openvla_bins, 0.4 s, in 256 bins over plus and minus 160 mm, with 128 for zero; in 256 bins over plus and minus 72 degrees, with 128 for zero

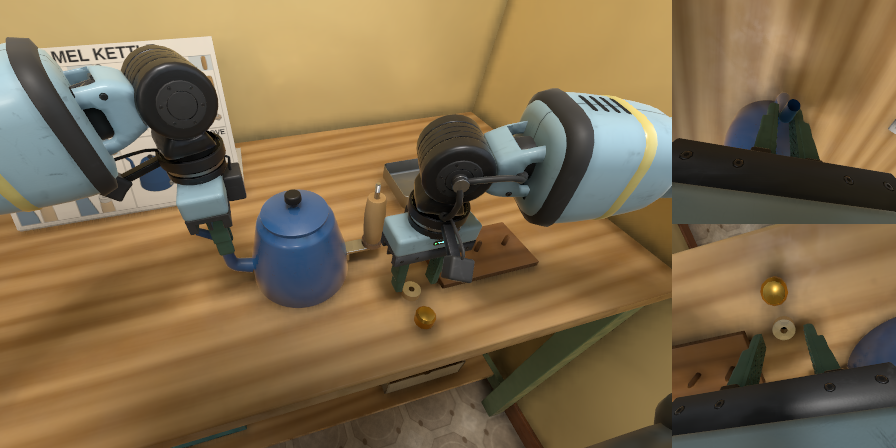R 119 81 468, -1 71 70, -96 18 -20, 46. L -158 23 443, 0 71 70, -31 -67 68, 14. Camera 1230, 0 -71 -71

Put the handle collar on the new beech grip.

128 141 142 128 128 128 106 128 128 128 128 128 128 22
